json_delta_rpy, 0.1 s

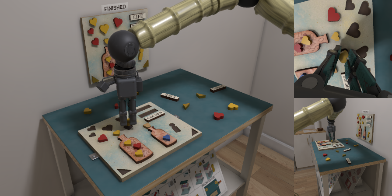R 671 164 53, 0 1 -100, 82 -58 0, 21. Base. Camera 156 582 477, 63 -62 -47, -71 -70 -2

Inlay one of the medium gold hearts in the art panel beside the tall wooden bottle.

{"arm": {"position": {"x": 0.0, "y": 0.4, "z": -1.6}, "grip": 0.14}}
